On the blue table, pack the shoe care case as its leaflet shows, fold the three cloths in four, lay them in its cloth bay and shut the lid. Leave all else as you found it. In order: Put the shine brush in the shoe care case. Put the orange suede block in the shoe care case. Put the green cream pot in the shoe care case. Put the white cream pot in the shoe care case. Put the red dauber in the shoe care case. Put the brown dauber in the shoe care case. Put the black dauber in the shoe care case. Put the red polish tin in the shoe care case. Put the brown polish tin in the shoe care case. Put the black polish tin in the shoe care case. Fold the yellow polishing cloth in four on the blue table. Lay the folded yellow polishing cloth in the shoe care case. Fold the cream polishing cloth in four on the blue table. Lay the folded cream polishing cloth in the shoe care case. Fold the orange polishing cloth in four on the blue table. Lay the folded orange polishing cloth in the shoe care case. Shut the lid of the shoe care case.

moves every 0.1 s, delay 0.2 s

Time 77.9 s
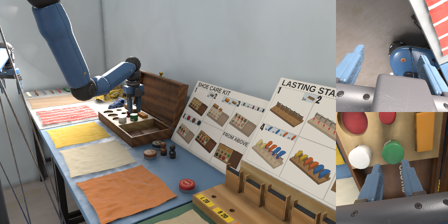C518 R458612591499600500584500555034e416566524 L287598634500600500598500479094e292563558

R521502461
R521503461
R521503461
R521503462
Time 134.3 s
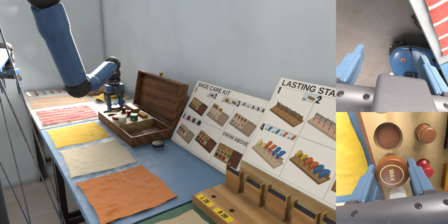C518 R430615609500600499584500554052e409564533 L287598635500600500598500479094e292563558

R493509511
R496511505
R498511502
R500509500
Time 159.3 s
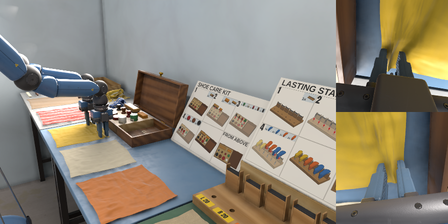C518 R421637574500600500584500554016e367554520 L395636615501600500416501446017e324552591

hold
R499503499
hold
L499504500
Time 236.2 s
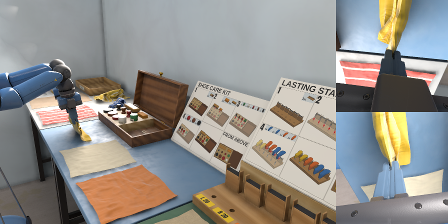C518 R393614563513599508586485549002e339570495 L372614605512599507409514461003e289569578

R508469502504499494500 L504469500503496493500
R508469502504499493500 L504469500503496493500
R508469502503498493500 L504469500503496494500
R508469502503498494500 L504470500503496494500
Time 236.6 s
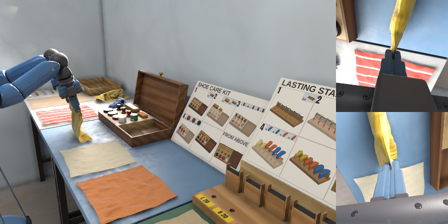C518 R397600564521597514583475549002e339570496 L374600605522597513413525457003e288569578

R508471502503499495500 L504471500502496494500
R507475502503499495500 L503474500502497494500
R505479502503499495500 L503478500502497495500
R504482501502500496500 L502483499502498497500
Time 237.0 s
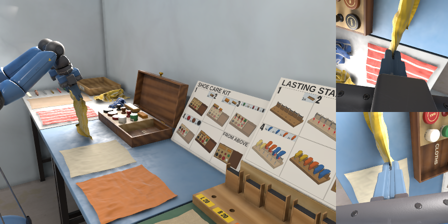C518 R400586565530594519579465550002e341569498 L376587605530594518419535453003e290569577

R503486501501500497500 L501486499501498497500
R501492501 L501492500501499498500
hold
R500500500
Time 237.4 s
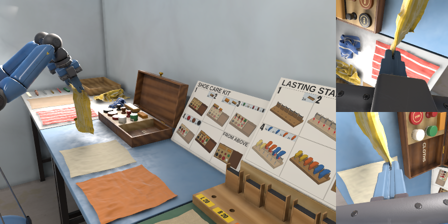C518 R402578566535591522577458549002e342569499 L377578605535591522423541451003e291569577

R500500500501500500500
hold
R500500499
hold
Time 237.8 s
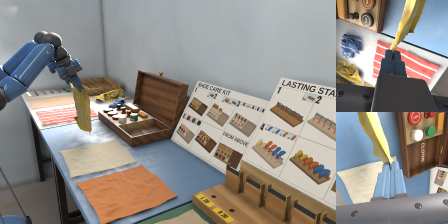C518 R402578566535591523577458549002e342569500 L377578605535591522423542451003e291569577

R500500500
hold
hold
hold
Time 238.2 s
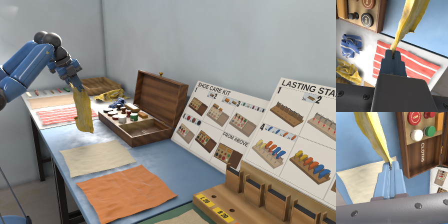C518 R402578566535591523577458549002e342569499 L377578605535591522423542451003e291569577

hold
hold
hold
hold
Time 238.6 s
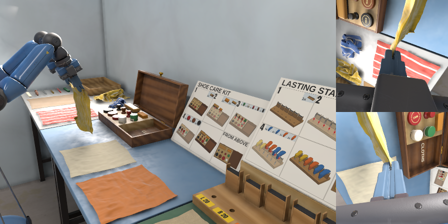C518 R402578566535591523577458549002e342569499 L377578605535591522423542451003e291569577

hold
hold
hold
hold
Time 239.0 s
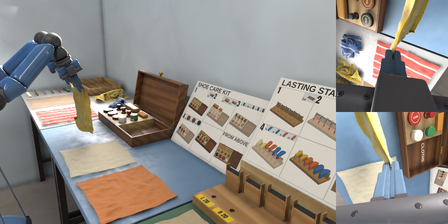C518 R402578566535591523577458549002e342569499 L377578605535591522423542451003e291569577

hold
hold
hold
hold
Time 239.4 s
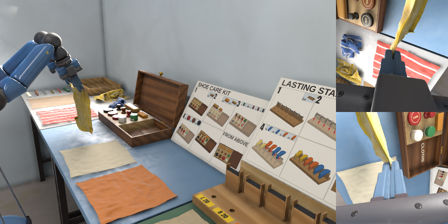C518 R402578566535591523577458549002e342569499 L377578605535591522423542451003e291569577

hold
hold
hold
hold
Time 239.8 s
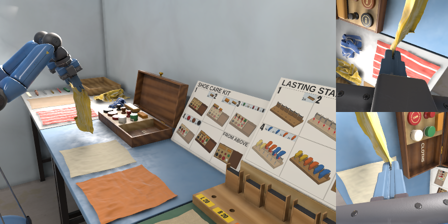C518 R402578566535591523577458549002e342569499 L377578605535591522423542451003e291569577

hold
hold
hold
R499500499 L499499500
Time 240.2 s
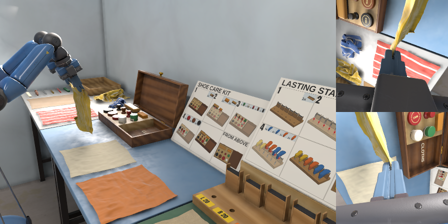C518 R402578566535591523577458549002e342569499 L377578605535591522423542451003e291569577

R494500496 L494499497
R488500493499500501500 L488500493499500501500
R484500490 L483501489499500502500
R481501488499500502500 L481502487499500502500
R481506487498500503500 L481506487498500503500
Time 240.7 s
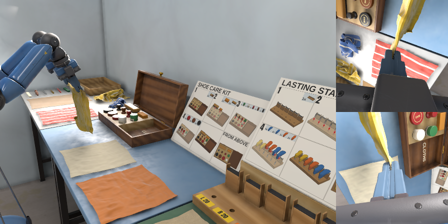C518 R400578564535591522577459549002e340569498 L374578604535591522423541451003e289569577

R484511489497500504500 L484510490497500504500
R494515496496500505500 L494515496496500505500
R503518503496500506500 L504518502496500506500
R511517507497500506500 L511517508497500505500
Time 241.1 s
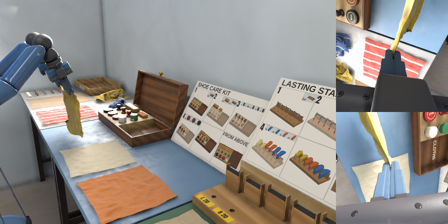C518 R392580559531593520578463550002e336571493 L366581598531593519421536450003e283570575

R516514510497500505500 L515514510497500505500
R517513511497500504500 L516513510497500504500
R516513510498500504500 L516513510497500504500
R515513510498500504500 L516513510498500504500
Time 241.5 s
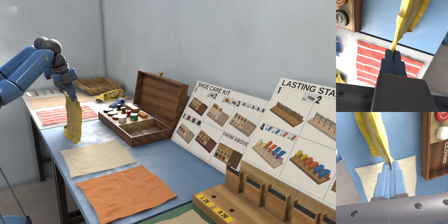C518 R396588562523596515581473552002e340570497 L370588601523596514419527448003e288570577

R516512510498500504500 L516512510498500504500
R516513510497500504500 L515513510497500504500
R515514510497500504500 L515514510497500504500
R515514510498500504500 L515514510498500504500
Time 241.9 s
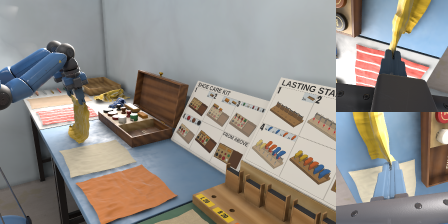C518 R403594566517598511583480553002e346567503 L377594605516598510417519448003e297567580

R515514509498500504500 L515514510498500504500
R514514509497500504500 L514515509497500504500
R513515509497500504500 L514515509497500504500
R513516508498500504500 L513515508497500504500
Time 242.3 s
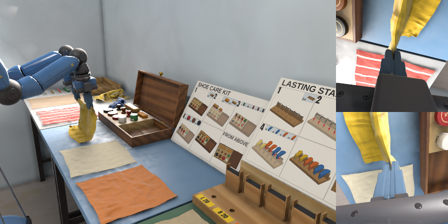C518 R410600570510599507584488553002e353564509 L384600610510599506416512447003e305564583

R513516508498500504500 L513515508498499504500
R511513507498499503500 L511514507498499503500
R509511506498499503500 L509512506498500502500
R506509504498500502500 L506509505499500502500
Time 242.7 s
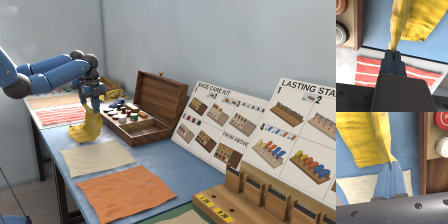C518 R416607574504600502584496553002e359560515 L390608613503600502416504446003e313559587

R505507503499500501500 L505507503499500502500
R502504502500500501500
L501500500
hold
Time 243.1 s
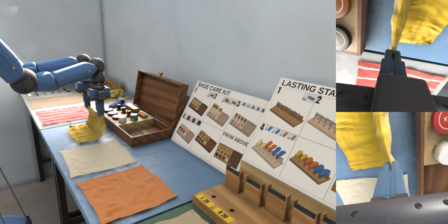C518 R419612576500600500584500554002e364557519 L393612616499600500416499446003e318556589

hold
hold
R497503497 L497504497
R494507494 L495508495
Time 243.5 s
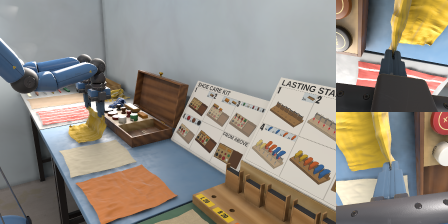C518 R419612576500600500584500554002e364556519 L394612616499600499416499446003e318556590

R491510491 L492510492
R489511490 L490511491
R487511489 L488511490
R486511489 L487510490
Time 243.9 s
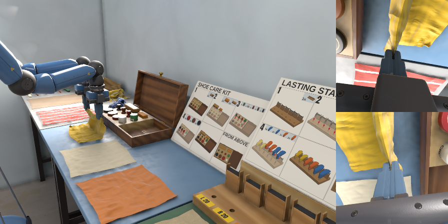C518 R417615574500600500584500554002e362558516 L392615614499600499416499446003e316557588

R486511489 L487510489
R487511489 L488511489
R488511490 L489512490
R488512490 L489512491
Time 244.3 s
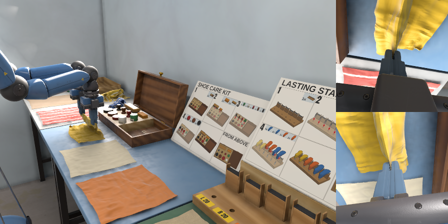C518 R411620569500600500584500554002e356562511 L386620609499600499416499446003e310561585

R488513490 L489513492
R489514491 L490514492
R490515493 L490515493
R490516493 L492515494
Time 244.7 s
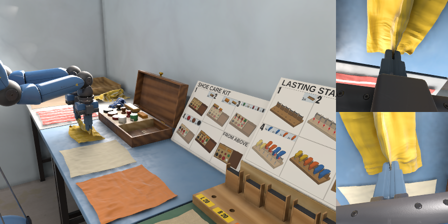C518 R406625565500600500584500554002e351565506 L381626605500600500416499446003e305564583

R492514494 L493514494
R494512496 L495512495
R496510497 L496510497
R497508498 L496508498
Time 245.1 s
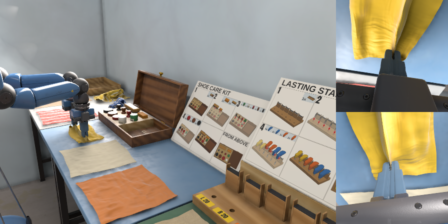C518 R402632562500600500584500554002e348567503 L378632602499600499416499446003e301566581

R498504499 L498505499
hold
R500500500
hold
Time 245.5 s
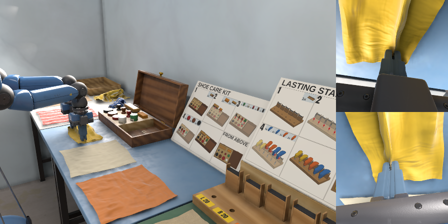C518 R400636561500600500584500554002e347567502 L376636601499600499416499446003e300566581

hold
hold
R500500500 L500500500
R500502500 L500502500
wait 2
R500501500 L500502500
hold
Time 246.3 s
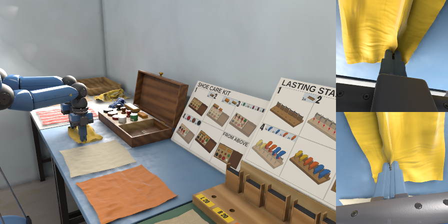C518 R400636561500600500584500554002e347567502 L376636601500600500416499446003e300566581

R500501500
hold
R499502499500500500512 L498502499500500500511
R496502497 L496502498
R495502496499500500516 L495502497500500500515
R496502497 L495502497
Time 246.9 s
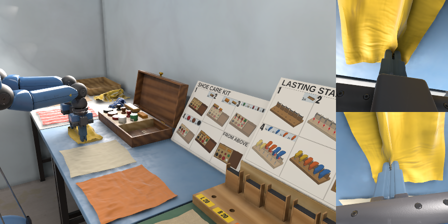C518 R400636561500600500584500554002e347567502 L376636601500600500416500446003e300566581

R497502498500500501520 L497502498499500500506
R497502498 L497502499
R497502498500500500504 L497502499500500501505
R497502498 L497502498
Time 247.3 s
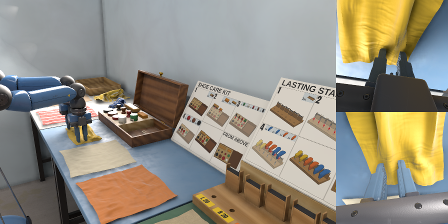C518 R399636560500600500584500554022e346568501 L375636600500600499416500446022e298567580

R498502498500500500505 L497502498500500500504
R498502498 L497502498
R497502498500500501504 L497502499500500501504
R497502498 L497503499
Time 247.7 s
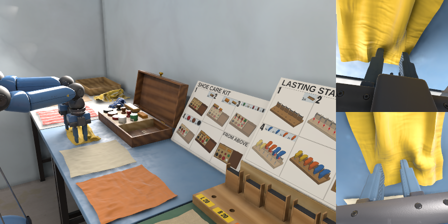C518 R398636560500600500584499554030e345568500 L374636600500600500416500446030e297567580

R498503498 L498503499
L498502499499500500500
R499502499
hold
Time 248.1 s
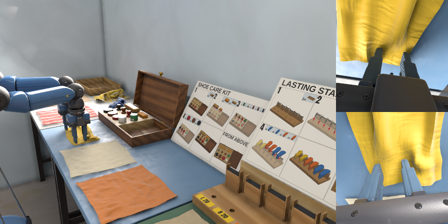C518 R397636559500600500584500554033e345568500 L373636599500600500416500446033e297567580

hold
R499490498499501500500 L499490499500499501503
R499478497 L500479499501496501505
R499475496 L502475498501491500500
R498478493 L502478497500487500507
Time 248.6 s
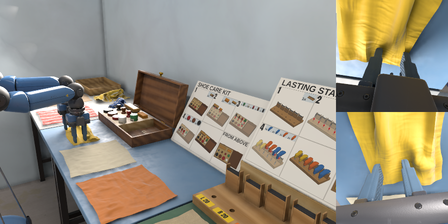C518 R397635559500600500584500554034e344569499 L373635599499600499416499446034e296567579

R497482490 L503483495500485500500
R497486487 L505486494500484500510
R496489484 L507487493500483500500
R494490483500500500503 L508489492500483500512
